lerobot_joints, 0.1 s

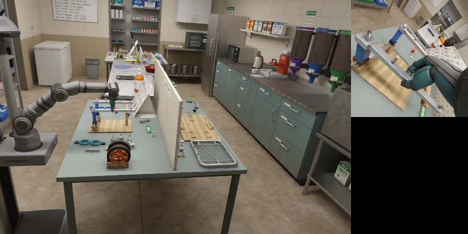R joints -5 42 19 55 23 74 -77, 537 235 170, -1 -2 -100, -1 100 -2, 15, tips 13 26 105, 18 53 105, 3 53 105. Torso joints 523. Base. Camera 642 -1443 831, 19 90 -38, 98 -17 8
{"j1.pos": -5.2, "j2.pos": 42.1, "j3.pos": 18.6, "j4.pos": 55.1, "j5.pos": 22.8, "j6.pos": 74.2, "j7.pos": -76.9, "grip.pos": 19, "thumb_x.pos": 12.6, "thumb_y.pos": 25.6, "thumb_z.pos": 104.7, "index_x.pos": 17.8, "index_y.pos": 53.2, "index_z.pos": 105.2, "middle_x.pos": 2.9, "middle_y.pos": 53.3, "middle_z.pos": 105.1, "t1.pos": 523.1, "forward.pos": 0.0, "left.pos": 0.0, "turn_left.pos": 0.0}

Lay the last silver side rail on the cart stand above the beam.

{"j1.pos": -5.2, "j2.pos": 42.1, "j3.pos": 18.6, "j4.pos": 55.1, "j5.pos": 22.8, "j6.pos": 74.2, "j7.pos": -76.9, "grip.pos": 26, "thumb_x.pos": 12.6, "thumb_y.pos": 21.6, "thumb_z.pos": 104.7, "index_x.pos": 17.8, "index_y.pos": 56.7, "index_z.pos": 105.2, "middle_x.pos": 2.9, "middle_y.pos": 57.3, "middle_z.pos": 105.1, "t1.pos": 523.1, "forward.pos": 0.0, "left.pos": 0.0, "turn_left.pos": 0.0}
